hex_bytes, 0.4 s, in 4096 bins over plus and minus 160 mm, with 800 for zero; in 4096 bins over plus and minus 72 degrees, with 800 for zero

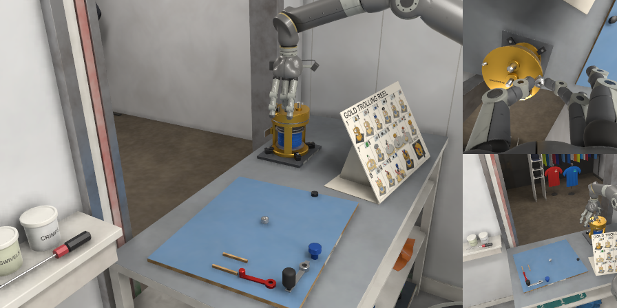R 178 503 1506, 0 100 0, -36 0 -93, 16, tips 0 -21 175, 30 96 176, 0 18 177, -30 94 176. Base. Camera 1522, -2 41 91, 100 4 0

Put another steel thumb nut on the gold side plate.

8077FF88B800800800FEC800800800800800800800800800800800800800800800
